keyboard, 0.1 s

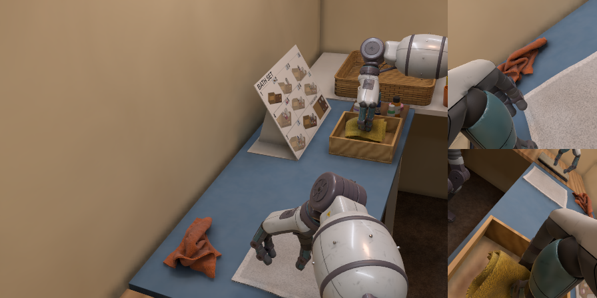R 431 807 1471, -1 100 -2, -43 -2 -90, 11, tips 20 33 154, 25 65 155, 6 65 155. L 77 789 833, -2 100 1, 89 2 -46, 52, tips 21 -22 153, 30 -94 155, 6 -95 154. Camera 1693, -4 50 86, 100 8 0

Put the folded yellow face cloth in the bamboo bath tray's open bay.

R> f4 w1 x11
